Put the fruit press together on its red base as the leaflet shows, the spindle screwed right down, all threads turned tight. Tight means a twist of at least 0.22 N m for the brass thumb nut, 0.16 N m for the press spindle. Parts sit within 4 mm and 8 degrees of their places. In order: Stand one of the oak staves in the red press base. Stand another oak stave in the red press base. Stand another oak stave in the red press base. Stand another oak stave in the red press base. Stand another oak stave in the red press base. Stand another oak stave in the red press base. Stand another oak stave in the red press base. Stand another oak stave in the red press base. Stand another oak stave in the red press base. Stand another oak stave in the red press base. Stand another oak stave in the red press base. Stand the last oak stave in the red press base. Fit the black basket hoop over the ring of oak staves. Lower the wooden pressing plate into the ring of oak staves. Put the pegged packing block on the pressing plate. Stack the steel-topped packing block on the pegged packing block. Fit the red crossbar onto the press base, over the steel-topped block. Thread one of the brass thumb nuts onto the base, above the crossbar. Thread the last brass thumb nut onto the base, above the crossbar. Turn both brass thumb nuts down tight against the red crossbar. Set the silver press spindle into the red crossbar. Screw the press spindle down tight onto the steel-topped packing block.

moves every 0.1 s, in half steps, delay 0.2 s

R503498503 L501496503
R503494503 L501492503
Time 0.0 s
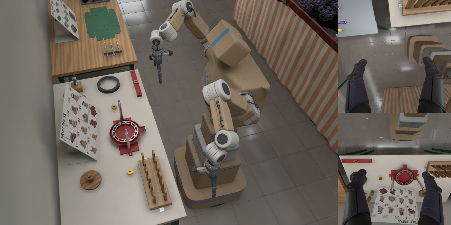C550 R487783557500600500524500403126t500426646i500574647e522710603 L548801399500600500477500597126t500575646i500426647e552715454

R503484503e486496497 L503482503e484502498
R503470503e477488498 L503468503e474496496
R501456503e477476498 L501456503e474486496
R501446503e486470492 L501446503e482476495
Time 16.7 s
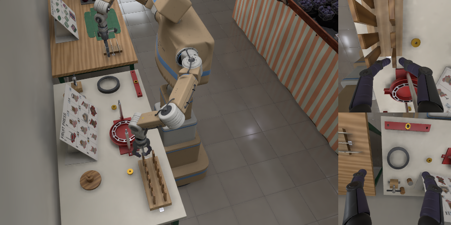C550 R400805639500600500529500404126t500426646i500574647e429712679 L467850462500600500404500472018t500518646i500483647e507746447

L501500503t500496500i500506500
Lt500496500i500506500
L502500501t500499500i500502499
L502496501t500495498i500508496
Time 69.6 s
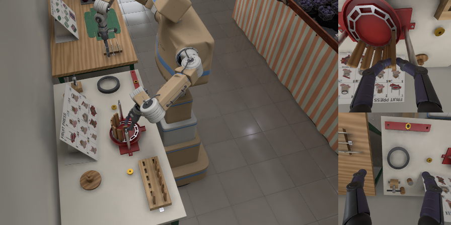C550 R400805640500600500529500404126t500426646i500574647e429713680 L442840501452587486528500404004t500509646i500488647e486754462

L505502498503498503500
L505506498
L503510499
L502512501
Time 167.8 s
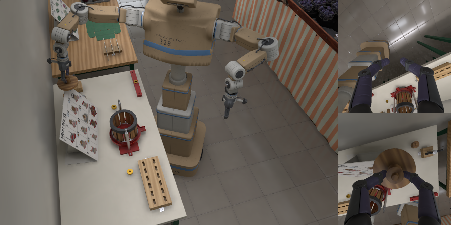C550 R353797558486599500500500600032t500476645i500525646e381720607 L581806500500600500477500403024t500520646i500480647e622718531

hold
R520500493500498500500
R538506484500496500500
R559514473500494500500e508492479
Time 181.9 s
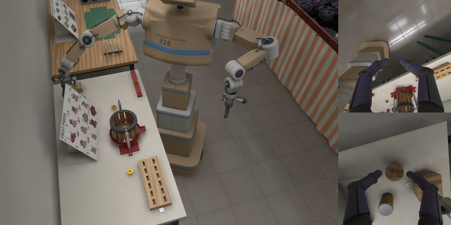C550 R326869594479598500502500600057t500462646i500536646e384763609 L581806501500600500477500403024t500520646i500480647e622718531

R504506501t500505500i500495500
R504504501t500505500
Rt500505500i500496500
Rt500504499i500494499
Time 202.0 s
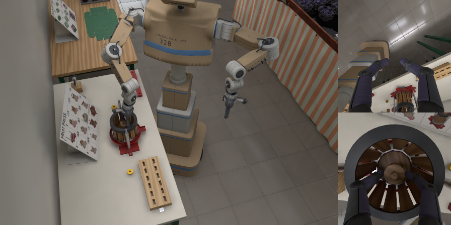C550 R436852518478597490462501592047t500468646i500532646e426749558 L582806501500600500477500403024t500520646i500480647e622718531

R499458504
R499432504
R495414509500502500500
R477408526501510498500
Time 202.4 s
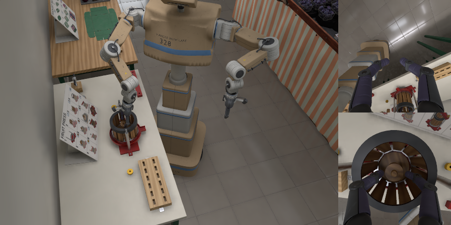C550 R436848518478597490462501592048t500467646i500532646e425746558 L582806501500600500477500403024t500520646i500480647e622718531

R459418546501518496500t500494500i500507500
R440446567500526494500t500493500i500508500
R428472584501532492500t500494500
R421490590503536493500
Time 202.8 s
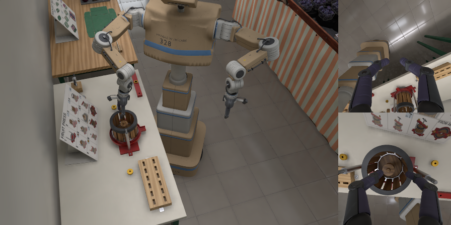C550 R431829524479597492470502595055t500464646i500535646e415734561 L582806501500600500477500403024t500520646i500480647e622718531

R424494589503536493500e427494568
R421494590501536492500e426492581
R424494589500534494500
R423494590500534494500
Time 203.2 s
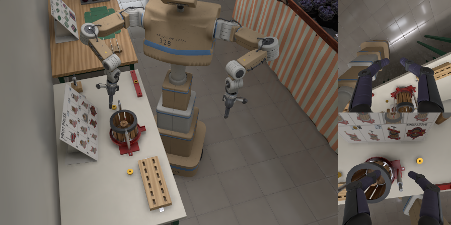C550 R414827542483599497495502600063t500460646i500540646e397731575 L581806501500600500477500403024t500520646i500480647e622718531

R423496590501536492500
R424494589501536492500
R425494585501534492500
R421494583500534494500
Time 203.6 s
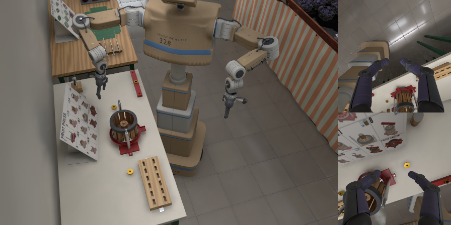C550 R400827558488599500517503599063t500460646i500540646e383731597 L581806501500600500477500403024t500520646i500480647e622718531

R414494581500536494500
R409494570500536494500
R404494562498536495500
R401500552498534495500
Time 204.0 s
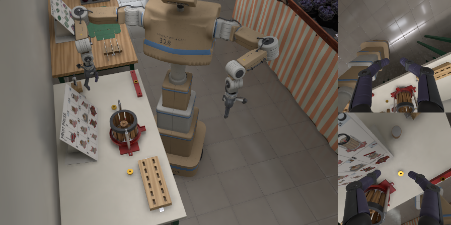C550 R383826575494600502541501591063t500460646i500540646e377734620 L581806501500600500477500403024t500520646i500480647e622718531

R402512544497532497500
R421544532497526497500
R447578521498518499500
R475598510
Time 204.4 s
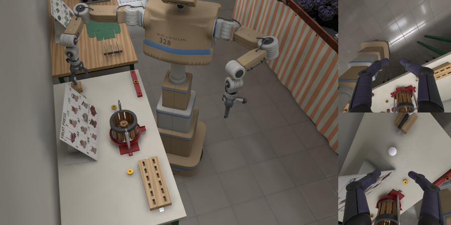C550 R360828587500600500565500576063t500460646i500540646e377736632 L581806501500600500477500403024t500520646i500480647e622718531

R495606502
R504600500
R506592500
R506570500
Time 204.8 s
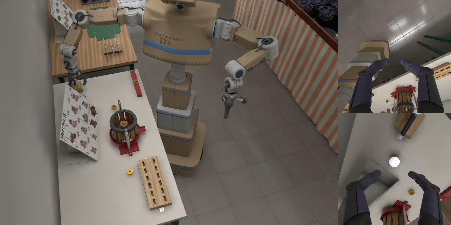C550 R355849589501600501569499572063t500460646i500540646e377740624 L581806501500600500477500403024t500520646i500480647e622718531

R506544500
R504520500
hold
R504498500
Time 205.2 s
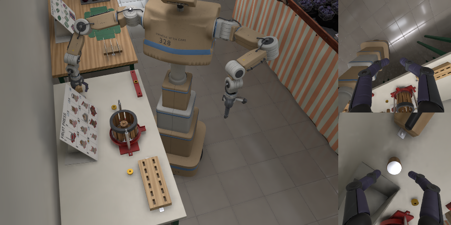C550 R355862589500600501569499573063t500460646i500540646e378748616 L581806501500600500477500403024t500520646i500480647e622718531

hold
R504498501t500501500i500499500
R502506501t500506500i500492500
R502518501t500501500i500499500
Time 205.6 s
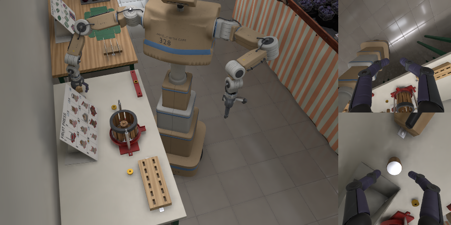C550 R355863588500600500569500573063t500460646i500540646e379749616 L581806501500600500477500403024t500520646i500480647e622718531

R501528503t500507499i500489499
R501530503t500499500i500502500
R502526501
R502520501t500504501i500496501
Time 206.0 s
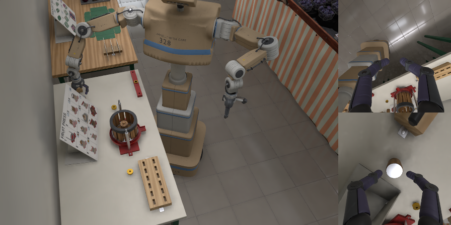C550 R355868588500600500569500573051t500465645i500533646e380752614 L581806501500600500477500403024t500520646i500480647e622718531

R502514501t500505500i500496500
R504512501t500505500i500495500
R502508501t500505500i500495500
R501504503500502500500t500505500
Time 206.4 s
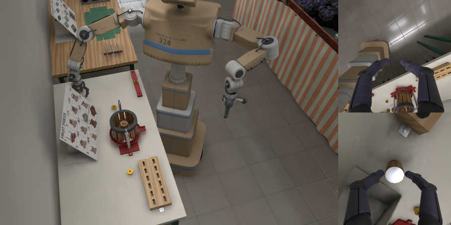C550 R355872588500600500569500573047t500468646i500532646e381756611 L581806501500600500477500403024t500520646i500480647e622718531

Rt500505500i500499500
Rt500504499i500493499
Rt500512496i500480494
Rt500520493i500469489
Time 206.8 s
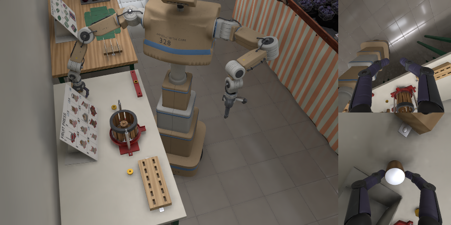C550 R355874588500600500569500572043t500471646i500530647e382758610 L581806501500600500477500403024t500520646i500480647e622718531

R502498501t500521492i500468487
R502496501t500522492i500467487
R502486501
R503476503
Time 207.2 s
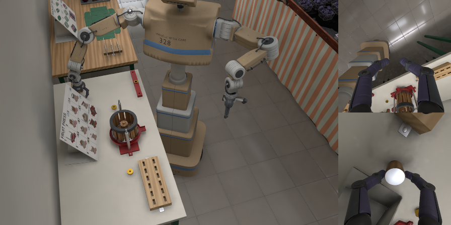C550 R355874588500600500569500572039t500473645i500528646e382758610 L581806501500600500477500403024t500520646i500480647e622718531

R503462503
R501450503e486470527
R502430501
R504410501
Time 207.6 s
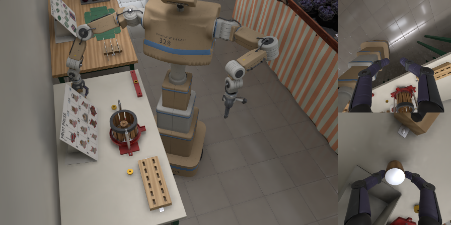C550 R355869588500600500569500572039t500473645i500528646e381755612 L581806501500600500477500403024t500520646i500480647e622718531

R511394498
R524392494500500500500
R544400485
R562410477
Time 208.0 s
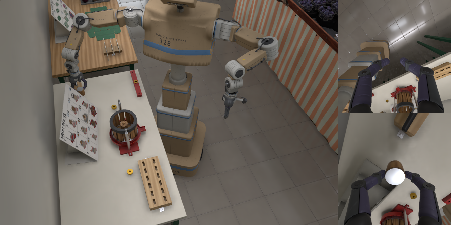C550 R355853588500600500569500572039t500473645i500528646e377744622 L581806501500600500477500403024t500520646i500480647e622718531

R575420471
R584430466
R589442457
R591450447e496484447
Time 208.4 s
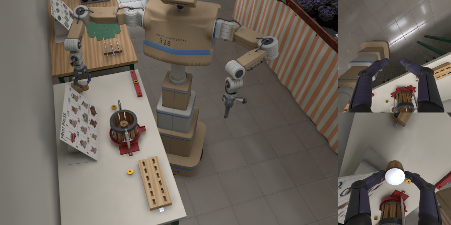C550 R367834584499600499569501572039t500473645i500528646e377739630 L581806501500600500477500403024t500520646i500480647e622718531

R588464437e500484427
R587474428e506484410
R585486423e513486398
R580492419e524480391
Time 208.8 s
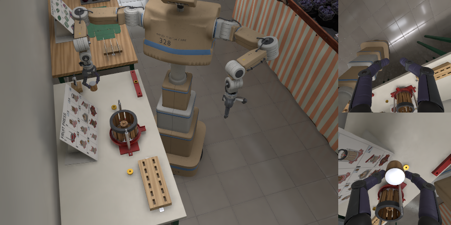C550 R386824571499600500569501572039t500473645i500528646e377736622 L581806501500600500477500403024t500520646i500480647e622718531

R576496420e533476391
R576494418
R576494420
R578498418
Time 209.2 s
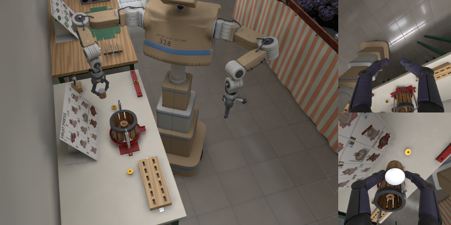C550 R401823556500600500569500572039t500473645i500528646e381732601 L581806501500600500477500403024t500520646i500480647e622718531

R576498418e563488406
R576496420e575486409
R574494417
R573498421
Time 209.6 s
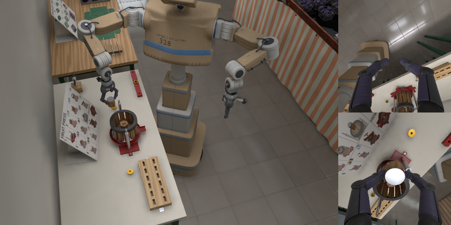C550 R419823537500600501569500572039t500473645i500528646e392731581 L581806501500600500477500403024t500520646i500480647e622718531

R562510432
R551522445
R529540468
R512554490
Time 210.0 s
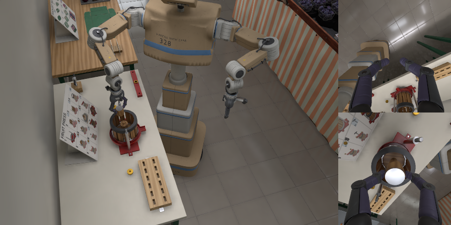C550 R433824521500600501569499572039t500473645i500528646e409731565 L582806501500600500477500403024t500520646i500480647e622718531

R502552501
R499536504
R497518503
hold
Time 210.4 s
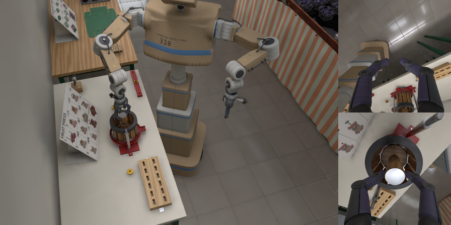C550 R436835517500600501569500572039t500473645i500528646e416738561 L582806501500600500477500403024t500520646i500480647e622718531

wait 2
R499498502
R497500501501500503500
R497506503
R499510504
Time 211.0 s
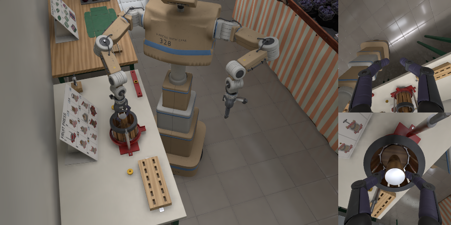C550 R436836517500600500569500572039t500473645i500528646e416740561 L582806501500600500477500403024t500520646i500480647e622718531

R499512504
R500510504
R500506504
R499500504500500500500
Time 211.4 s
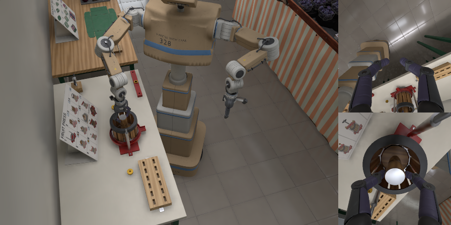C550 R435838517499600501569500572039t500473645i500528646e418741560 L582806501500600500477500403024t500520646i500480647e622718531

hold
hold
R499500502
R499506502
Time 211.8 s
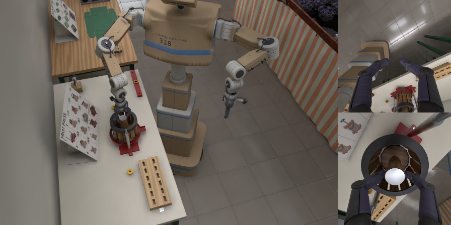C550 R435840517499600501569500572039t500473645i500528646e418742560 L582806501500600500477500403024t500520646i500480647e622718531

R500506504
R500504504t500516495i500475492
Rt500506499i500491498
Rt500499500i500501500
